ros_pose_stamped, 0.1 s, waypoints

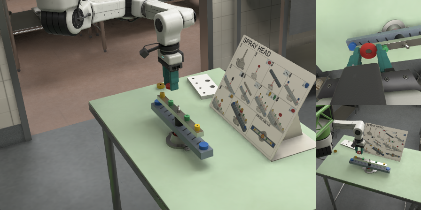R 644 -115 170, 0 1 -100, 0 -100 -1, 39. Base. Camera -1 -1540 935, 34 81 -47, 91 -41 -6
pose: {position: {x: 0.6443, y: -0.1145, z: 0.1704}, orientation: {x: -1.000, y: 0.000, z: 0.000, w: 0.003}}
gripper: {position: 0.0386}
base: {forward: 0.0000, left: 0.0000, turn_left: 0.000}

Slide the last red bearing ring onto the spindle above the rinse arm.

pose: {position: {x: 0.6322, y: -0.1644, z: 0.1880}, orientation: {x: -1.000, y: 0.002, z: -0.001, w: 0.000}}
gripper: {position: 0.0276}
base: {forward: 0.0000, left: 0.0003, turn_left: 0.000}
